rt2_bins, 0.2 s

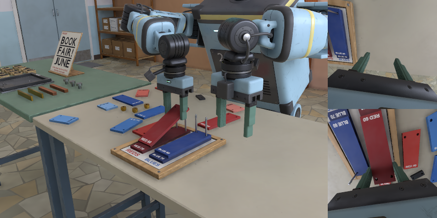R 501 5 83, 1 0 -100, -7 -100 0, 56. L 598 271 138, 1 0 -100, 18 98 0, 69. Base. Camera 1211 631 434, -68 -65 -33, -68 74 -5

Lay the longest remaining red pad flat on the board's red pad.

0 128 128 112 128 128 128 162 128 128 128 128 128 128 95 128 128 128
